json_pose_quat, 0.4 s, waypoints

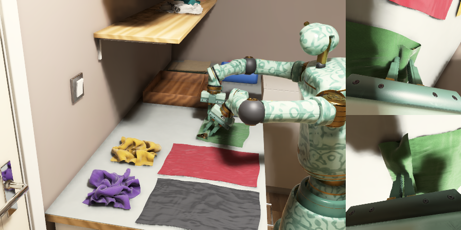R 570 -48 42, 2 17 -99, -100 6 -1, 6. L 570 73 24, 57 -3 -82, 82 -5 57, 21. Base. Camera 466 1579 740, 16 -91 -39, -98 -19 3
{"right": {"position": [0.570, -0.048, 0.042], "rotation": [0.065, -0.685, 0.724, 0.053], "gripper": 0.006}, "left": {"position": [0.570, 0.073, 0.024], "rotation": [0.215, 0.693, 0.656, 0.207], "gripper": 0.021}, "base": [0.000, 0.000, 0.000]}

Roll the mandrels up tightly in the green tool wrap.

{"right": {"position": [0.562, -0.047, 0.041], "rotation": [0.064, -0.685, 0.724, 0.053], "gripper": 0.008}, "left": {"position": [0.571, 0.073, 0.023], "rotation": [0.216, 0.693, 0.657, 0.205], "gripper": 0.014}}
